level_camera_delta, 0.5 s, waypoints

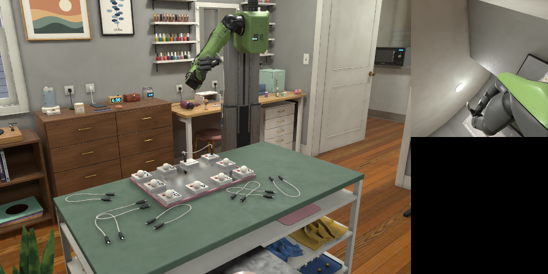R 52 96 1433, 85 -26 -45, -52 -42 -74, 0, tips 15 37 124, 16 58 125, 7 45 63, -10 43 56. Base. Camera 1415, -1 29 96, 100 2 0

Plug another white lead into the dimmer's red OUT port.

R600475494494492479500t501512496i502489496m500500500r500500500 B500500500
